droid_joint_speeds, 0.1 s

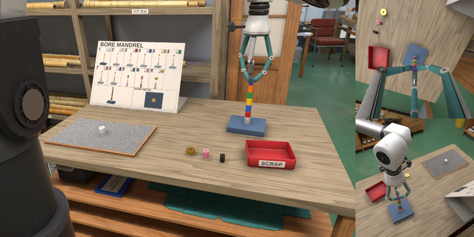R joints 53 40 -52 72 60 -92 42, 650 -384 947, 0 0 -100, 94 -34 0, 11, tips 0 -12 198, 10 6 198, -10 5 198. Torso joints 527. Camera -212 -249 1210, 89 12 -43, 13 -99 -2

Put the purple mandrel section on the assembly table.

[0.10, 0.08, 0.08, 0.20, 0.07, -0.24, 0.08, 1.00, 0.000, 0.000, 0.000, 0.000, 0.000, 0.000, 0.008, 0.010, 0.007, 0.000]
